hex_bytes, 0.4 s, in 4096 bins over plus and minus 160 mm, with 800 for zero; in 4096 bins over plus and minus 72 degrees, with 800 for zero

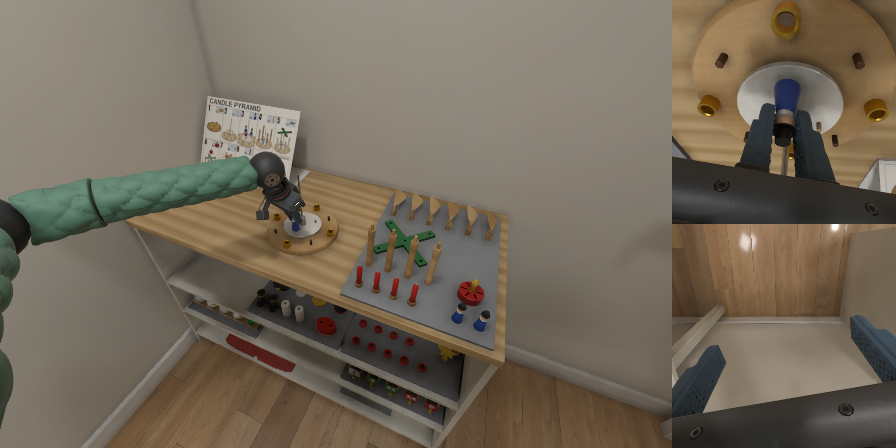R 788 323 257, 0 100 0, -98 0 20, 110. L -124 566 697, 22 94 27, -78 0 63, 18. Base. Head 11 40. Camera 646, 0 65 76, 100 0 0

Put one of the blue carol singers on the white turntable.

8008008008008008000008327FC883800800800FF0800800800800800
